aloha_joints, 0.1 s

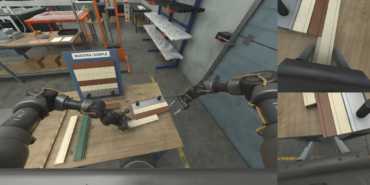R joints 85 38 -132 75 -29 36 -149, 526 -284 17, -16 53 -84, 96 29 0, 68. L joints 70 32 -114 115 -26 -29 -102, 407 57 17, 16 -54 -83, -96 -29 0, 68. Torso joints 824. Base. Head 0 49. Camera 129 -2 678, 66 0 -75, 0 -100 0
[1.217, 0.554, -1.986, 2.015, -0.447, -0.498, -1.781, 0.62, 1.490, 0.660, -2.304, 1.317, -0.501, 0.631, -2.595, 0.62, 0.824, 0.000, 0.000, 0.000, 0.000, 0.849]

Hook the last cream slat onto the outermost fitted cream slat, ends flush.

[1.192, 0.704, -2.006, 2.082, -0.378, -0.475, -1.910, 0.62, 1.489, 0.660, -2.304, 1.318, -0.501, 0.630, -2.595, 0.62, 0.825, 0.000, 0.000, 0.000, -0.001, 0.850]
